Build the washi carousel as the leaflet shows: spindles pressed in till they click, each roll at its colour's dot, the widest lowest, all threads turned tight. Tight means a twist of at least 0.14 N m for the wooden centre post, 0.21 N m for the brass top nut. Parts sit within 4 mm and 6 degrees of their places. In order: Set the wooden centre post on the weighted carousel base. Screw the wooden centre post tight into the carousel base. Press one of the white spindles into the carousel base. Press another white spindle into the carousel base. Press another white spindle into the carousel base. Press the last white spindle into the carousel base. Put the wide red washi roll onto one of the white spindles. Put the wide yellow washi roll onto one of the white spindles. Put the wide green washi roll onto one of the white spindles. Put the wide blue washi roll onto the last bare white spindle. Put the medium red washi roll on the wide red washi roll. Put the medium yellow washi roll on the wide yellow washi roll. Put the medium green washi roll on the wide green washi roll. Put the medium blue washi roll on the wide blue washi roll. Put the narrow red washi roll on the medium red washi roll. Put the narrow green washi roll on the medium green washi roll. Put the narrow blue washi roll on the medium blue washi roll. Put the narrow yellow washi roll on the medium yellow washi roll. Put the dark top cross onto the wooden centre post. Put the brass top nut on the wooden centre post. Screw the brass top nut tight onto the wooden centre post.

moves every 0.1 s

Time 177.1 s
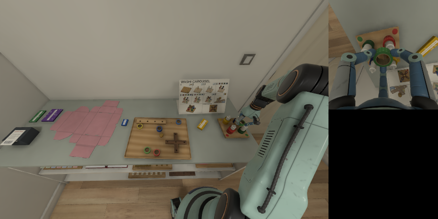C548 R634654357500600501425500566039t500473646i523514646m475514646e589542300 E492548

R544503504500504500500
R535507503500504500500
R521512502
R510511501
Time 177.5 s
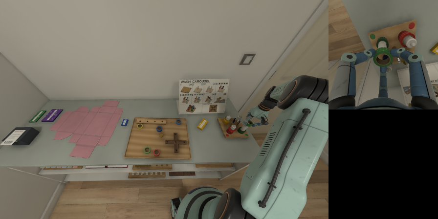C548 R647658358499600500428499569039t500473646i523514646m475514646e598551302 E492548

R503506501
hold
hold
R499508499501500499500
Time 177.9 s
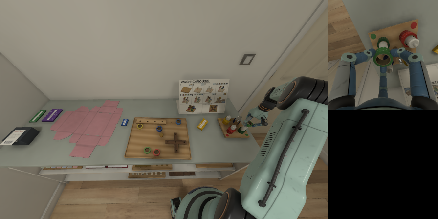C548 R648659359500600501428500569039t500473646i523514646m475514646e598552302 E492548

R499517499
R499519499
R499517500
R499521500
